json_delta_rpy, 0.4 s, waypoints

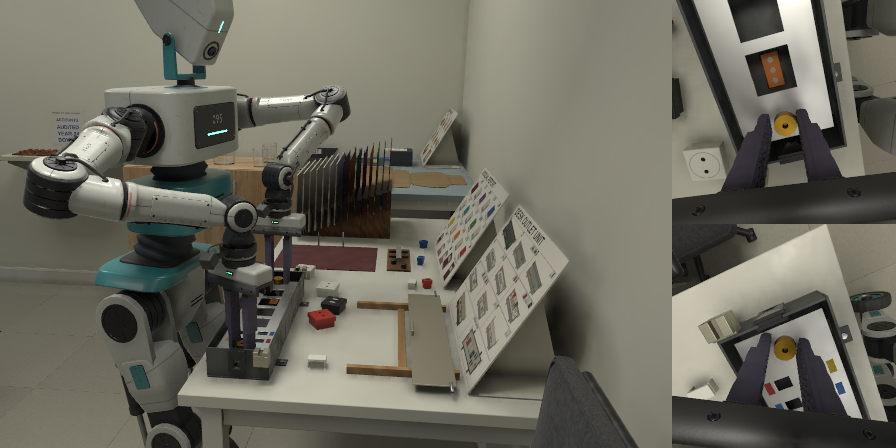R 359 -338 55, 0 0 -100, -93 36 0, 29. L 292 19 57, -1 0 -100, -100 -8 1, 29. Base. Camera 822 -1287 579, -27 93 -26, 96 28 1

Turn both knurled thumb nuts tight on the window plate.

{"right": {"position": {"x": -0.3, "y": 0.2, "z": 0.5}, "rotation": {"roll": -0.1, "pitch": -0.1, "yaw": 40.8}}, "left": {"position": {"x": -0.5, "y": 0.3, "z": -1.1}, "rotation": {"roll": 0.0, "pitch": 0.0, "yaw": 40.2}}, "base": {"forward": -0.1, "left": 0.1, "turn_left": 0.0}}
